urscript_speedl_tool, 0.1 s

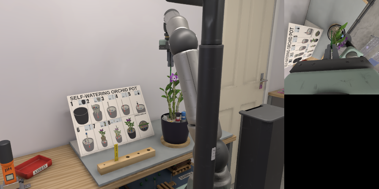R 140 144 1127, -1 100 0, 92 1 -38, 5. Base. Camera 562, 0 25 97, 100 2 0

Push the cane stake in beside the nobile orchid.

speedl(in_tool([-0.001, -0.008, 0.060, 0.00, 0.00, 0.00]), a=5)
rq_move(239)
set_base([0.000, 0.000, 0.00])
